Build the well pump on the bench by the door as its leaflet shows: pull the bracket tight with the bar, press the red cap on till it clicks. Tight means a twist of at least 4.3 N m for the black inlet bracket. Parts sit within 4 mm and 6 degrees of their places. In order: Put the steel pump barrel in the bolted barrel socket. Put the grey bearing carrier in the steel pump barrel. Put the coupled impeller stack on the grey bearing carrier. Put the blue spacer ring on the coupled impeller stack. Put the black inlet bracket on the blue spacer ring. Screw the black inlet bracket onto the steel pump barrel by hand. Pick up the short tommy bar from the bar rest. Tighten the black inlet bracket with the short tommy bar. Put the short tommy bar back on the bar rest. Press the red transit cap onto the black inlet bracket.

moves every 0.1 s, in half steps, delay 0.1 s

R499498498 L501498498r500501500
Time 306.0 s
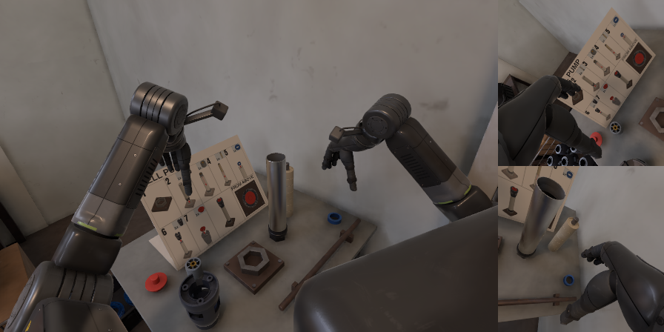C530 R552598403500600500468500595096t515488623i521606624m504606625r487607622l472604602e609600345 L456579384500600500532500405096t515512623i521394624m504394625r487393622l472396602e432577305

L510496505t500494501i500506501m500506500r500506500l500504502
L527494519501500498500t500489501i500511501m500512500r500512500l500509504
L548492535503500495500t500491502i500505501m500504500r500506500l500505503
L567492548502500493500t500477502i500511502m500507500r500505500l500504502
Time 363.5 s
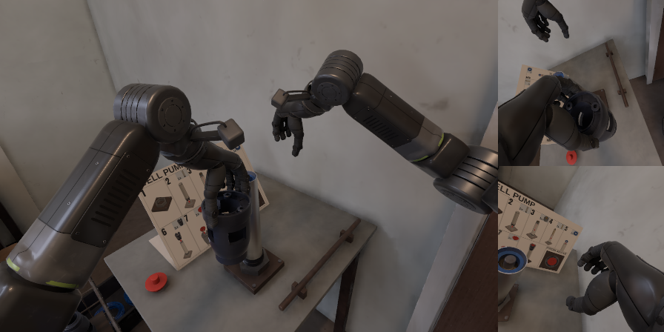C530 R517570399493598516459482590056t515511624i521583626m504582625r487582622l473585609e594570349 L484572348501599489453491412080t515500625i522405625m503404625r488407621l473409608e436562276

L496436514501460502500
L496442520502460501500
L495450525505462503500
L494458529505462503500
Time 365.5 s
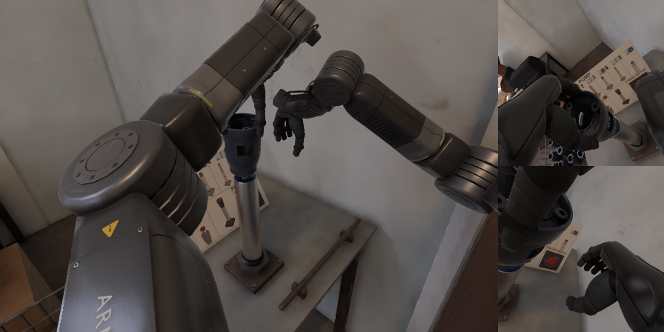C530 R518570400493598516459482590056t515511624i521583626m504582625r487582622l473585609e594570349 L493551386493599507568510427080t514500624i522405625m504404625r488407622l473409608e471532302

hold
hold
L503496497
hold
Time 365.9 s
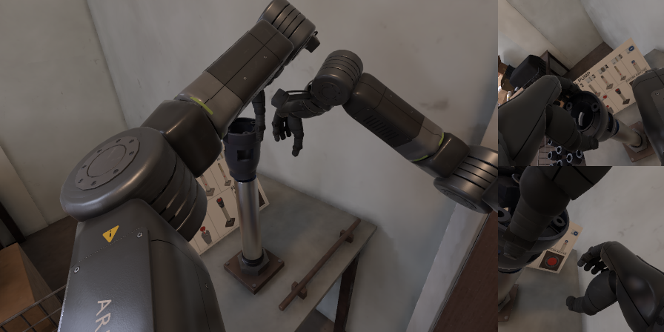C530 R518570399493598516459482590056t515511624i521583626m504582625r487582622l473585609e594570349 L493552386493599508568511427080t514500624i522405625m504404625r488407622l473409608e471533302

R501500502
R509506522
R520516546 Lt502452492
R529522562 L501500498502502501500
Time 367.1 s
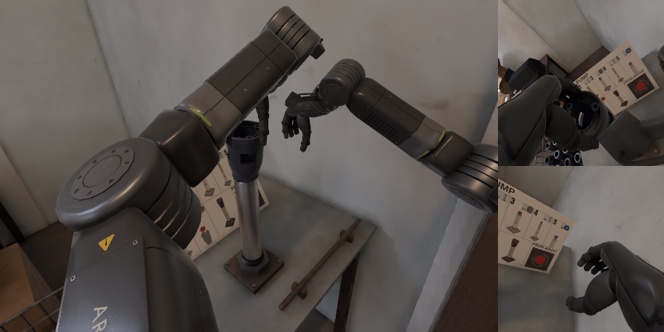C530 R525576417493598516459482590056t515511624i521583626m504582625r487582622l473585609e598570349 L494554386492599511566513426081t515500624i521405625m504404625r488407622l473409608e469536301

L493498504494500494500
L491500505494500494500
L491500505494500495500
L493500504494500495500
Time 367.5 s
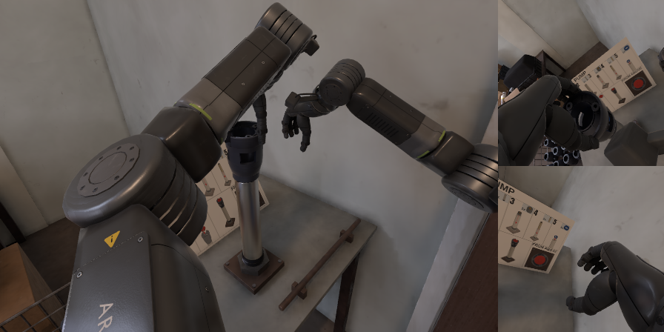C530 R525576417493598516459482590056t515511624i521583626m504582625r487582622l473585609e598570349 L493555387496600507567508426081t515500624i521405625m504404625r488407622l473409608e471535302

L494500502494504495500e501490498
L496500501497516497500e485486492
L495500497500530500500
L498500494500538500500
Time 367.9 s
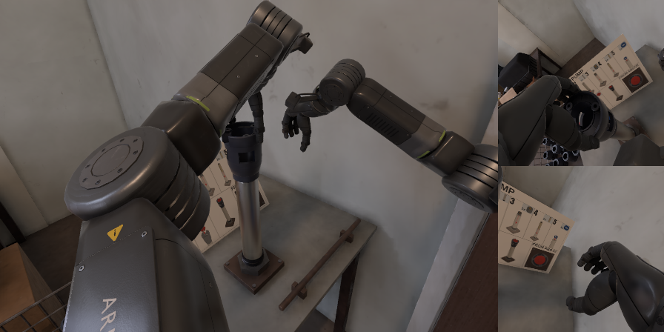C530 R526576417493598516459482590056t515511624i521583626m504582625r487582622l473585609e598570349 L492555388499600503564503423081t516500624i521405625m504404625r488407622l473409608e471533302

L498500494500540500500
L501500496502542499500
L501498496502540499500
L501494496500526500500
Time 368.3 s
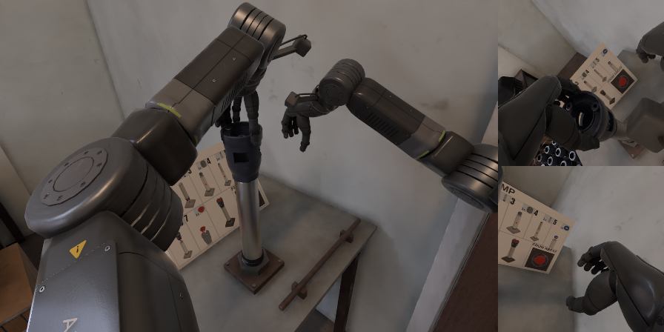C530 R525576416493598516459482590056t515511624i521583626m504582625r487582622l473585609e598570349 L492555388500600504541503409081t516500624i521405625m504404625r488407622l473409608e464535299

L499492498
L501490498
hold
hold
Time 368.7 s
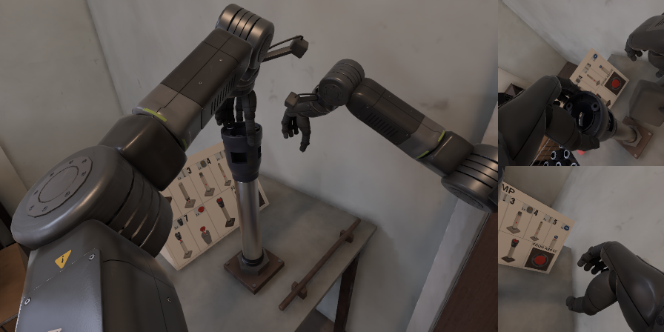C530 R525576417493598516459482590056t515511624i521583626m504582625r487582622l473585609e598570349 L492555388500600503531503405081t516500624i521405625m504404625r488407622l473409608e462536298

hold
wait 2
Lt500452492i499529499m501514499r501507500
R498496494
hold
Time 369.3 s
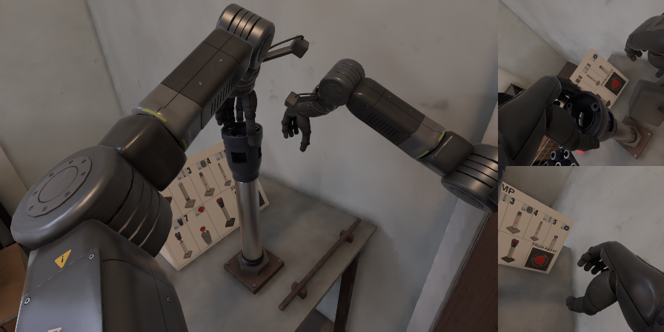C530 R525576417493598516459482590056t515511624i521583626m504582625r487582622l473585609e598570349 L492555388500600503531503405081t516500624i521405625m504404625r488407622l473409608e462536298

hold
hold
Rt500497500i500503499m500503500r500504500l500503500 L499492496t500463497i498522500m501511499r500505500
Rt500491500i500508499m500509500r500509500l500505500 L499490496t500487501i499507501m500504500r500502500
R499494496t500486500i500513500m500514500r500514500l500509498 Lt500501500i500499500m500499500r500499500
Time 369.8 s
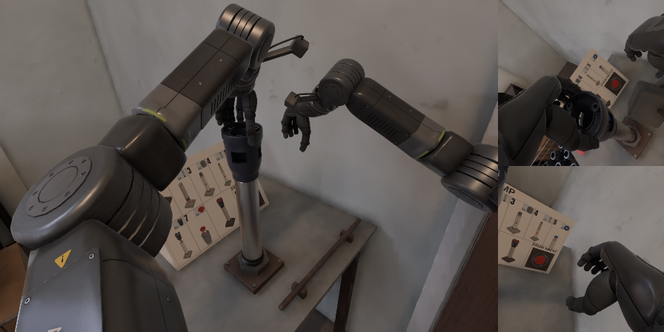C530 R525576416493598516459482590059t515510624i521584625m504584625r487585622l472587609e598570349 L492555388500600503531503405081t515501624i521405625m504404625r488407622l473409608e462536298

Rt500483500i500516500m500516500r500514499l500511496 Lt500501500i500499500l500498500
Ri500510501m500512500r500511499l500510496 L501492496t500501500i500498500m500498500r500498500l500498499
R501498498t500494499i500506499r500507500l499508496 L501494496t500501500i500497500m500497500r500497500l500497499
Rm500503500 L499472498499500498500t500505500i500495500m500494500r500492500l500493497
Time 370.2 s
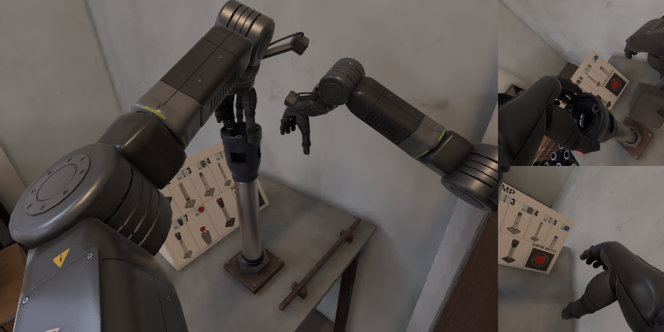C530 R525576416493598516459482590094t515492624i521601625m504601626r487600621l472598606e598570349 L492554388500600504531504405085t515503624i521403625m504402625r488406622l473408608e462535298

L498444499501500496500t500506500i500496500m500493500r500492500l499488494
Rl500502499 L492434500505502482500i500496500m500496500r500494500l499492496
L485444500510502470500m501500500e485488492
L478460503511502461500e474500489
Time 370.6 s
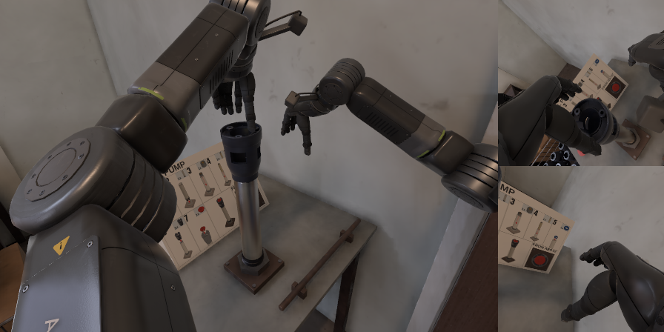C530 R525576416493598516459482590095t515491624i521599626m504603626r487604622l472601604e598570349 L492545388505600505530503405096t515509624i522397625m503395626r488397622l473401605e464531298

R493496498 L474470504511502459500m500501500
R477486501500498500500 L470480505511502459500
R459472502502494501500 L466488506512502459500
R435454505502490501500 L456502505512500459500
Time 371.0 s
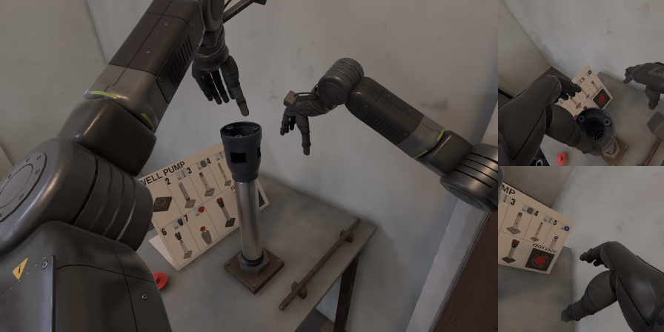C530 R524575417493598516459482590095t515491624i521599626m504603626r487604622l472602604e596569350 L489539390531594511529502404096t515510624i522396625m504397625r488396622l473400605e458533296

R416444507505488503500 L447510504511500459500
R406434508505488503500 L442518503511502459500
R403432505505486503500 L440524502512502459500
R408428495506484505500 L448536499513502460500
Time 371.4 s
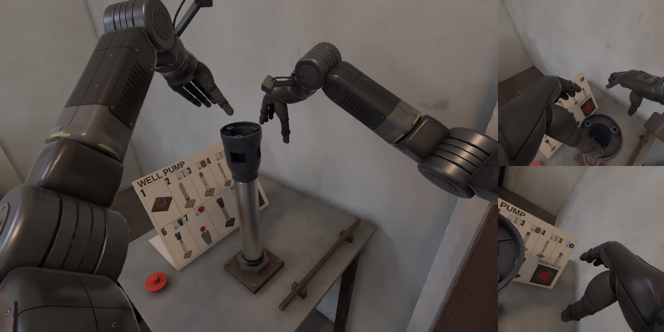C530 R506564419490598517452480585095t515491624i521599626m504603626r487604622l472602604e579556350 L479541392559579518529500404096t515510624i522396625m504397625r488396622l472400605e450545291

R413426481506482505500 L455544495511502461500
R422422463508478506500 L464556492511502459500
R427422447508476506500 L472568490511502459500
R434430434508478506500 L481582485511502461500
